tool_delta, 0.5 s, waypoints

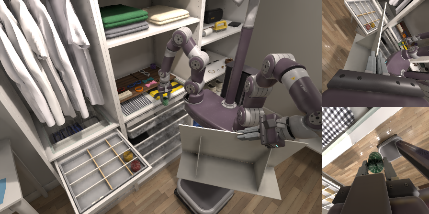R 3 813 1097, 1 100 1, 96 -1 29, 45. L 268 498 445, -63 65 42, 18 -40 90, 7. Base. Camera 959, -2 63 78, 100 4 0

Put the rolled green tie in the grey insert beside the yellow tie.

R410335513503500457496 L501500500500500500493 B500500500
